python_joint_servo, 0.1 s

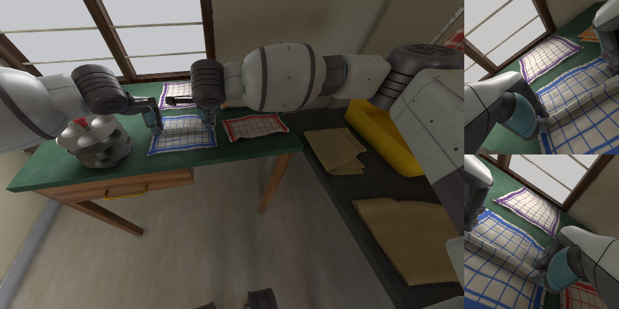R joints 122 36 -92 116 -132 84 -92, 731 -16 826, 1 1 -100, 100 -7 1, 0, tips 22 46 153, 33 63 155, 6 60 154. L joints 126 55 -97 117 53 -66 67, 749 176 823, 0 -1 -100, -100 8 0, 0, tips 22 -45 153, 30 -62 154, 6 -60 153. Torso joints 289. Base. Head -12 52. Camera 250 -15 1231, 61 -12 -78, -20 -98 0
right.servo_j([2.133, 0.622, -1.610, 2.031, -2.305, 1.472, -1.603])
right.gripper.move(0.000)
right.move_thumb(0.022, 0.046, 0.153)
right.move_index(0.033, 0.063, 0.155)
right.move_middle(0.006, 0.060, 0.154)
left.servo_j([2.196, 0.960, -1.687, 2.050, 0.929, -1.149, 1.173])
left.gripper.move(0.000)
left.move_thumb(0.022, -0.045, 0.153)
left.move_index(0.030, -0.062, 0.154)
left.move_middle(0.006, -0.060, 0.153)
torso.move(0.289)
base.move(0.000, 0.000, 0.000)
head.move(-0.201, 0.901)

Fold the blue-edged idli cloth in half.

right.servo_j([2.154, 0.628, -1.598, 2.053, -2.318, 1.488, -1.596])
right.move_thumb(0.023, 0.069, 0.145)
right.move_index(0.029, 0.046, 0.148)
right.move_middle(0.007, 0.054, 0.151)
left.servo_j([2.204, 0.977, -1.664, 2.077, 0.903, -1.152, 1.187])
left.move_thumb(0.024, -0.065, 0.146)
left.move_index(0.029, -0.048, 0.148)
left.move_middle(0.007, -0.055, 0.151)
